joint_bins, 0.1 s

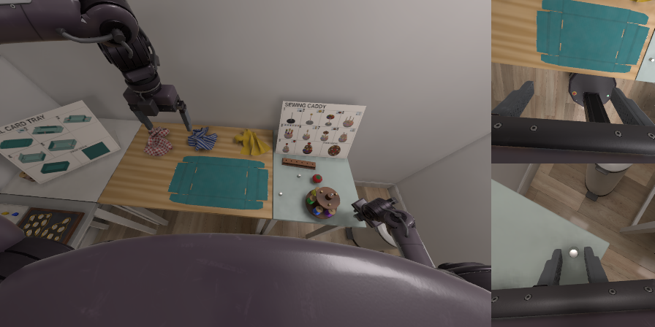R joints -22 33 14 85 -30 -52 88, 345 -521 44, 17 -29 -94, -86 -51 0, 31. L joints 139 45 -131 108 -77 30 145, 462 248 463, 0 0 -100, 0 -100 0, 110. Torso joints 875. Base. Camera 123 2 821, 52 3 -85, 5 -100 0

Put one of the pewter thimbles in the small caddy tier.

130 128 125 124 131 130 126 0 128 128 128 128 128 128 128 255 128 128 128 128
